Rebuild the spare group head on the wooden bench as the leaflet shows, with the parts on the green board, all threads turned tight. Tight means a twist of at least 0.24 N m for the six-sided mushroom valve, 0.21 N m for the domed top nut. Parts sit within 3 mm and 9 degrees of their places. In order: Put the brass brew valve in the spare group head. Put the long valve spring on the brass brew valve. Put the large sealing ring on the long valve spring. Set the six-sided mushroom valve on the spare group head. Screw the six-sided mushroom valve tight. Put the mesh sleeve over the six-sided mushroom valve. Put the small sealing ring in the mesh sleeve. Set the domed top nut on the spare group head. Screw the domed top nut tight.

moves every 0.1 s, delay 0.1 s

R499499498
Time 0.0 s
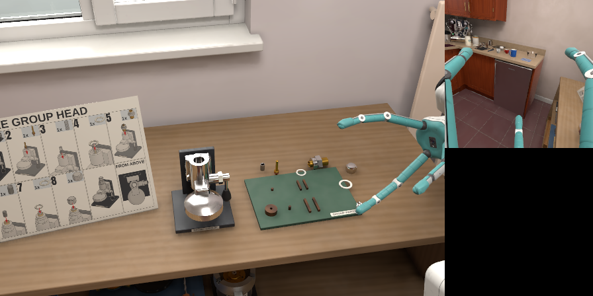C537 R560635408416507447453538579175t500404700i583548700m417548700e649703486

B502504500
B506513500
B511526500
B516539500
B520549500
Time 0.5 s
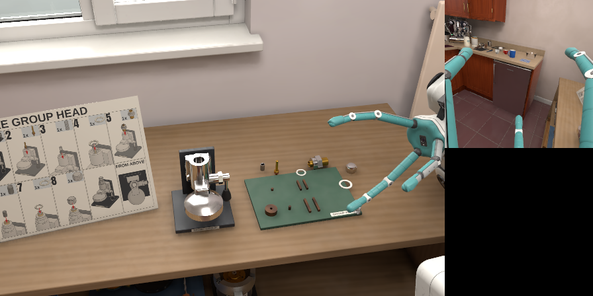C537 R554635409416506447453538579175t500404700i583548700m417548700e643703487

B523555500
B525557500
B525556499
R503499500 B523552499
B519545500
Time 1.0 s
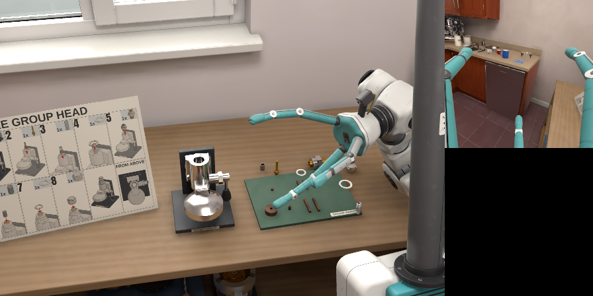C537 R519635412416507447453539579175t500404700i583548700m417548700e612703490

B515536501
B510524501
B505511500
hold
hold
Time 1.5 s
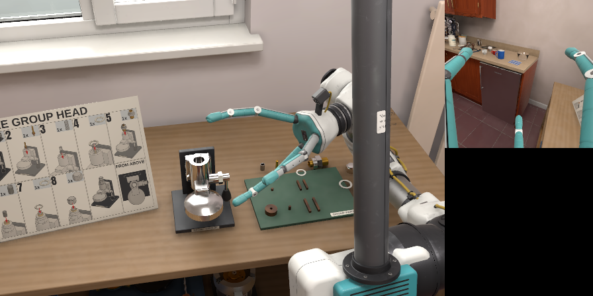C537 R504635414416507447453539579175t500404700i583548700m417548700e595704492

hold
hold
hold
hold
hold
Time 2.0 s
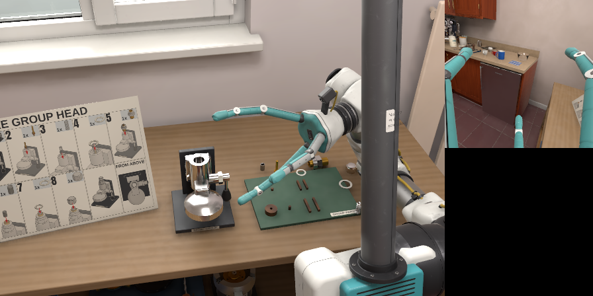C537 R506635414416507447453538579175t500404700i583548700m417548700e596704492

hold
hold
R502497510499500498500t500502500i498499500m502499500
R505495524499501495500t500508500i493496500m507496500
R510492544499502488500t500512500i490494500m510494500
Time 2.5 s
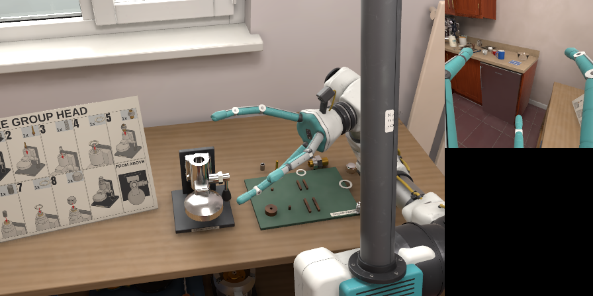C537 R506635416416507447453539579175t500406700i582547700m418547700e595703492

R513491560500503481500t500511500i490495500m510495500
R516491570502505473500t500511500i491495500m509495500
R517493575504508467500t500511500i491495500m509495500
R518496576504511463500t500511500i491494500m509494500
R517501575503513462500t500511500i491494500m509494500
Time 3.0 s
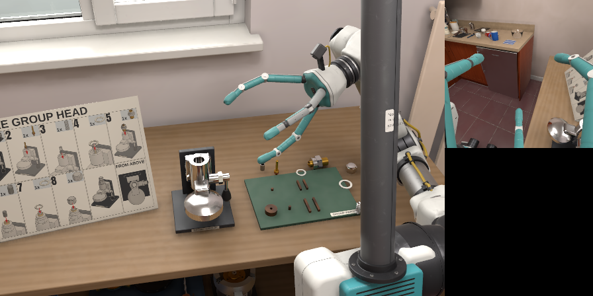C537 R512634441419534452472550582136t500426700i565538700m435538700e605691496

R517507574501515463500t500511500i491494500m510494500
R516514574500517464500t500511500i490495500m510495500
R515521571500520465500t500511500i490495500m510495500e528447494
R514528569502522466500t500511500i490495500m510494500e533445490
R512533563507525466500t500511500i490494500m510494500e532440486
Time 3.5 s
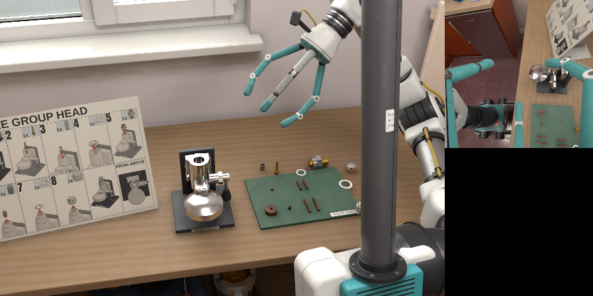C537 R520642472437570467516554583100t500445700i549529700m451529700e614666496

R511537557513528468500t500512500i490494500m510494500e527437482
R509541548522530471500t500512500i490494500m510494500e522444481
R508544540529530476500t500512500i490494500m510494500e521448479
R508550536530529482500t500512500i489494500m511494500e520467484
R508557535525528488500t500513500i489494500m511494500e518487491
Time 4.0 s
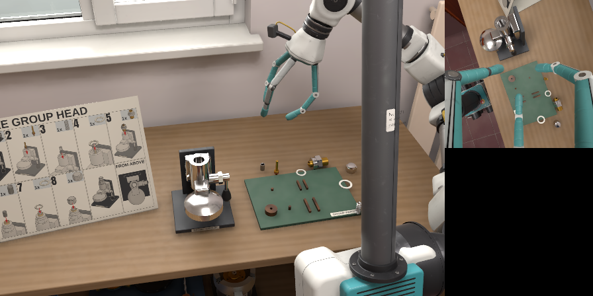C537 R526659495465594505563520575061t500465700i533519700m467519700e624643490

R507565536509526492500t500513500i489494500m511494500
R506570536494524493500t500506500i490494500m509494500
R504573532482522490500t500504500i495497500m505497500
R502575528478520486500t500504499i497498499m503498499
R500571520481517485500t500501500i499499500m501500500
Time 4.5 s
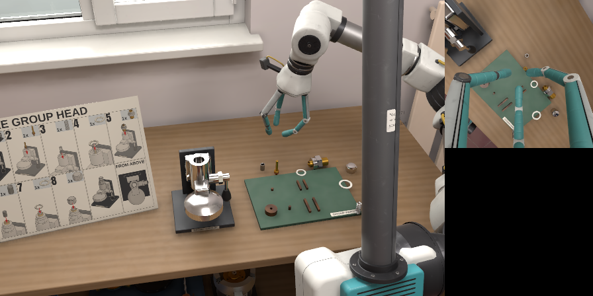C537 R531686510484597516586506550030t500479700i519511700m481511700e626645490

R499564513486514487500m501500500
R499550507492510490500
R500536504496507494500
R500521501498504497500
hold
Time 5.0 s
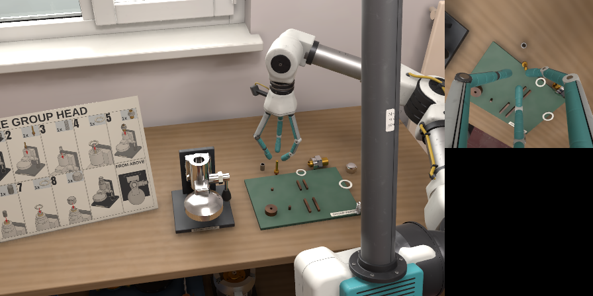C537 R532709514500600500594500535028t500479700i518510700m482511700e617655494

hold
R499500499
hold
hold
hold
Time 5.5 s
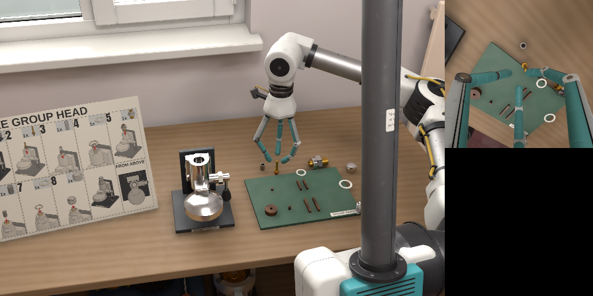C537 R532710514500600500594500533028t500479700i518510700m482510700e616656494

hold
R498498498
R498498497
hold
R499498498
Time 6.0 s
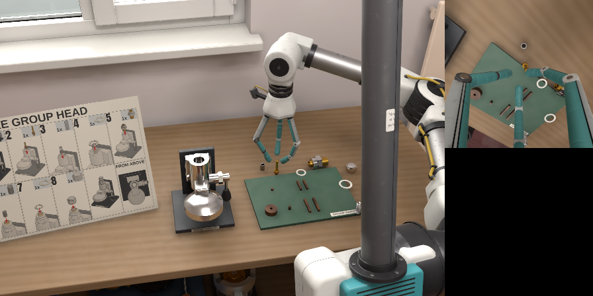C537 R531710514500600500594500534028t500479700i518510700m482510700e616656494

hold
hold
R501503504
R503507510
R503513512e503505501
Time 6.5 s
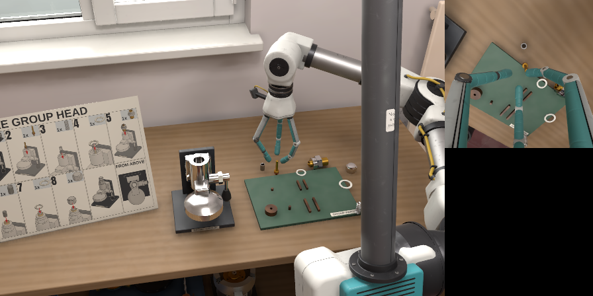C537 R531710514500600500594500534028t500479700i518510700m482510700e616656494

R502516510
R501515505
R500512501
hold
hold
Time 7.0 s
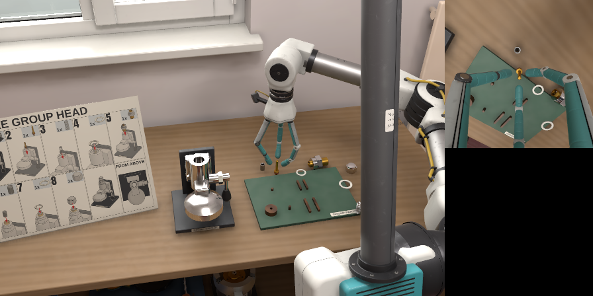C537 R532716518500600500594500533028t500479700i518510700m482511700e617658495

hold
hold
Rt500504500i497498500m503498500
Rt500506500i495497500m504497500
Rt500506500i495497500m504497500
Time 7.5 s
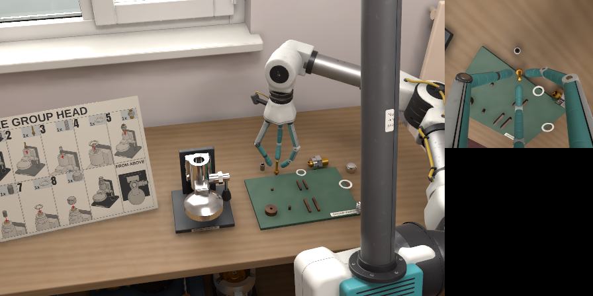C537 R532717518500600500594500533024t500482700i516509700m484509700e617658495

Rt500506500i495497500m505497500
Rt500506500i495497500m505498500
Rt500506500i495497500m505498500
Rt500506500i495497500m505497500
R500499499t500506500i495497500m504497500
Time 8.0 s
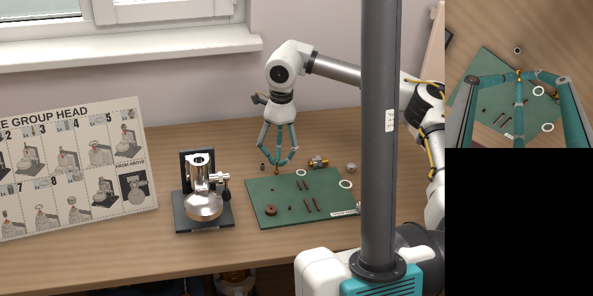C537 R532717518500600500594500534006t500492700i508505700m491506700e617658495

Rt500503499i496498499m503498499
Rt500507496i490494495m510494495
Rt500512494i484491492m516490492
Rt500514494i482490491m518490491
Rt500513495
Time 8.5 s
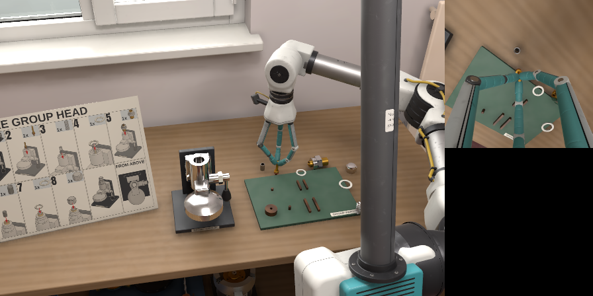C537 R532717518500600500594500534001t500495699i506503699m492505699e617658495

Rm518490492
Rt500512495i482492492m517490492
hold
hold
R499490498
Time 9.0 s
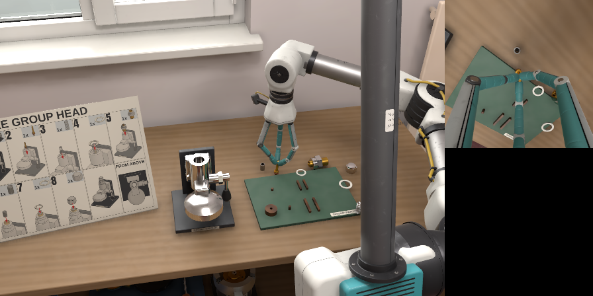C537 R532717518500600500594500534001t500495698i506503699m492505699e617658495

R499479497502500501500
R497461494509500505500
R495446491517501511500
R491434485525501518500
R486429480529501522500t500511496i481493492
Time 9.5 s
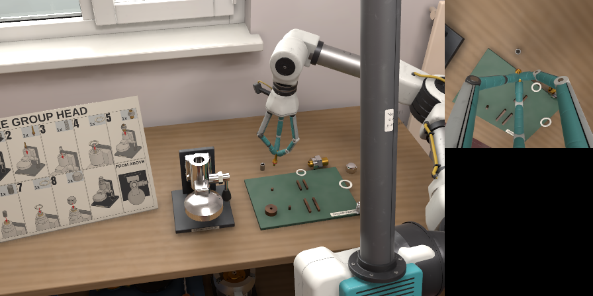C537 R531705517493599511594503533001t500495698i506503699m492505699e620654494

R477429475524501520500
R468432472514501515500
R457438469504501510500e472468494
R449447465499500507500
R442458461496500504500
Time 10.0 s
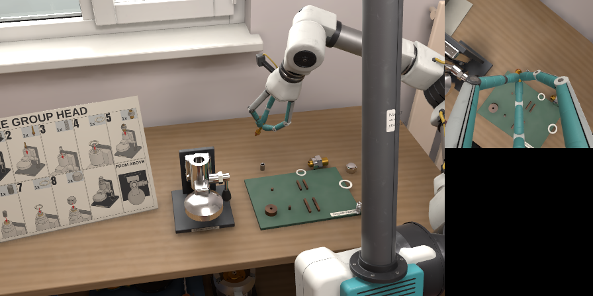C537 R519678509473590534593515534001t500495698i506503699m492505699e624642489

R438468458493500501500
R436479460486501492500
R435488462480501481500
R438496465478502474500e390476465
R442503467480502472500e391478453
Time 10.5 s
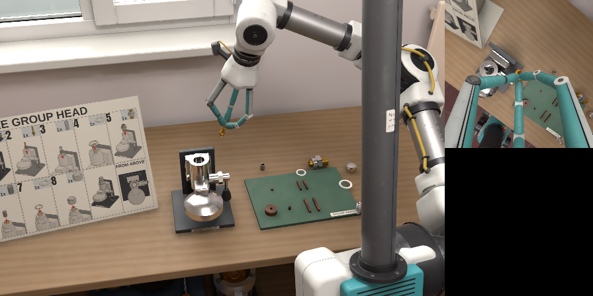C537 R495668494481597518595512530001t500495698i506503699m492505699e595631486

R453504472486501479500e412483454
R466503479492501487500t500510497i481494492m519490492e438491464
R480502488497501494500e466496478
R491501494
hold
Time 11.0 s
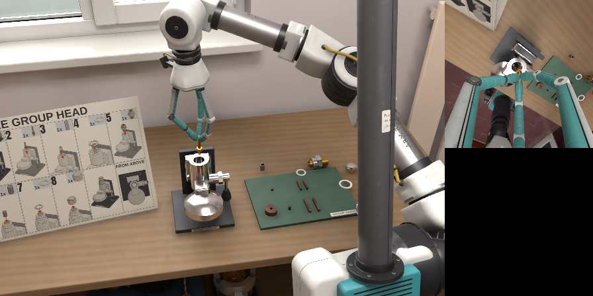C537 R481671485506600502596494528001t500495699i506504699m492505699e562625471

hold
R500499499
hold
hold
R499503499499500499500m520491491
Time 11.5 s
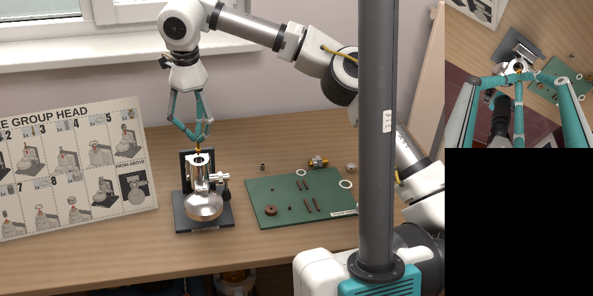C537 R480671484506600502596494528001t500495699i505504699m492505699e561624470

R499509500497500499500
R498515500497500498500
R499518500
R499519499
R499520499
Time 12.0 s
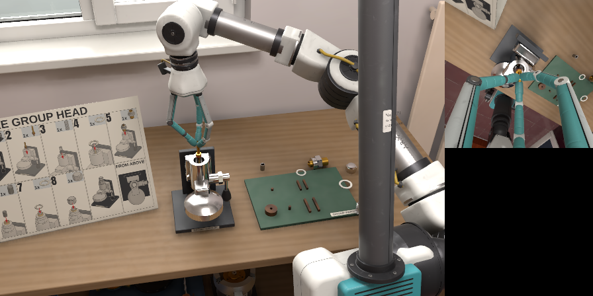C537 R480675484507600499596493528001t500496699i506504699m492505699e560627471

R500520499
R500520499
R500517499
R500514498
hold
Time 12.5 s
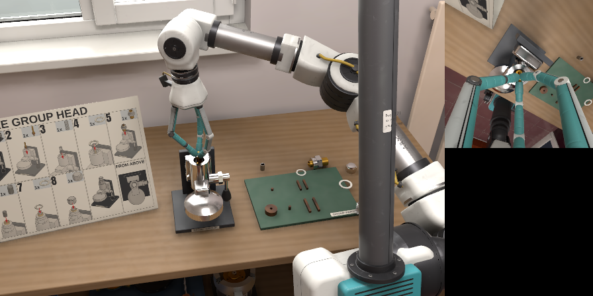C537 R480683485507600499596493528001t500496699i506504699m492505699e562630474

R499504498
Rt499509497
hold
hold
hold
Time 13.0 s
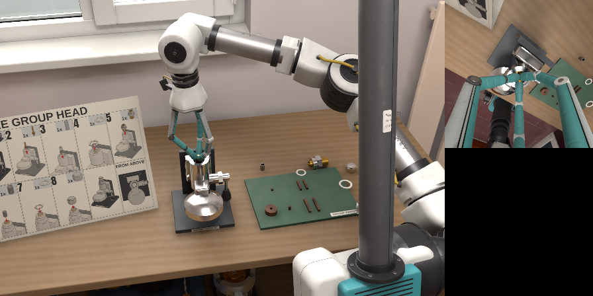C537 R480685485507600499596493528001t500495699i506504699m492505699e562631475

Rt500505498i488496495m513495495
Rt500501499i498499499m502499499
Rt500499500i501500500m499500500
Rt500499500i501501500m499500500
Rt500498500i501501500m499501500
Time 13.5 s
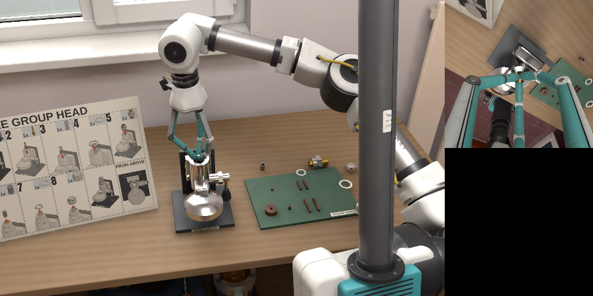C537 R480685485507600499596493528005t500494699i507505700m490506700e562631475

Rt500497500i502501500m498501500
Rt500492500i506503500m494503500
Rt500488501i509505500m491505500
Rm494503500
Rt500495500m498501500
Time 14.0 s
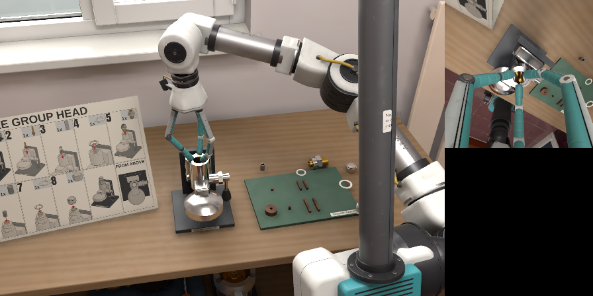C537 R480685485507600499596493528024t500483700i515509700m483510700e562631475

hold
Rt500499500i501500500
R500497499
R500493499
R500488498
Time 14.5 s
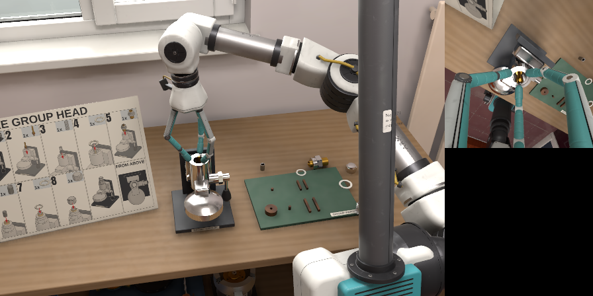C537 R480685485507600499596493528028t500479700i518510700m482510700e562631475

R499485498
R499485498
hold
R500494499
hold
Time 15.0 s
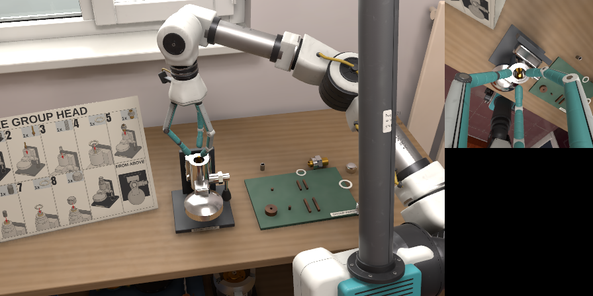C537 R480680484507600499596493528028t500479700i518510700m482510700e561629473

hold
hold
R511497498501500502500
R523496497503500504500
R541493496506501510500
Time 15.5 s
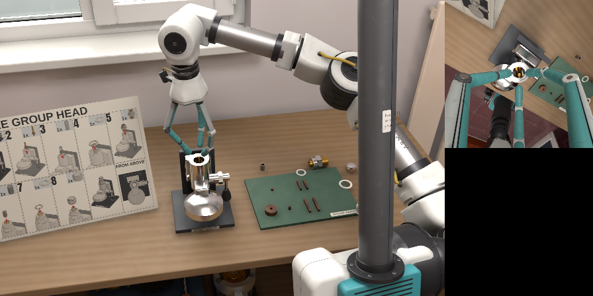C537 R481680484507600500596494528028t500479700i518510700m482510700e562629474

R554492494510501517500
R567492493514502522500e613488524
R576493491517502526500
R581496489517502523500
R581498488513503516500
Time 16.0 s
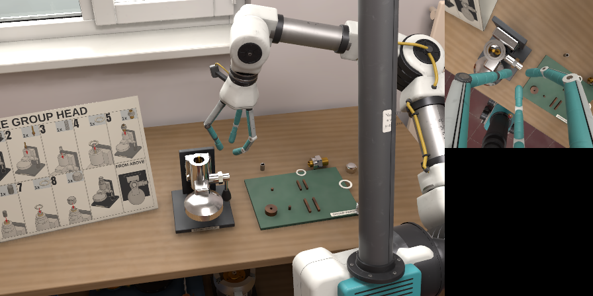C537 R503677484482597517596513527028t500479700i518510700m482510700e597624482

R579501490508503507500
R576503492503504500500e575512489
R575506493501505496500e567512486
R575509493500505494500
R574513493499505493500
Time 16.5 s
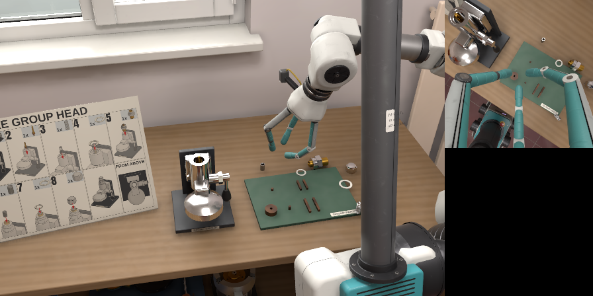C537 R534678481475593528595519523028t500479700i518510700m482510700e634627479

R573517494499505493500
R571523496496505491500e555527482
R569529497492505489500
R563536498486504487500
R557544499480503486500
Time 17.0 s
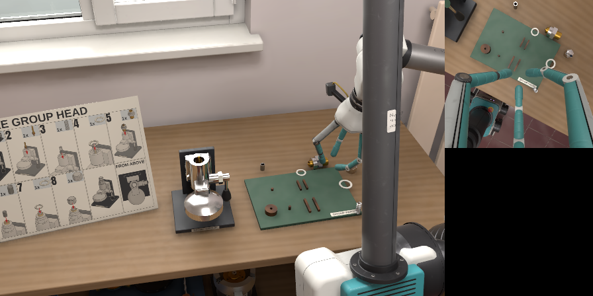C537 R563686479486596525598510516028t500479700i518510700m482510700e657635472

R546549500479503488500
R535550500482503491500
R523543499488502494500e516526497
R514534499
R507522498497500498500
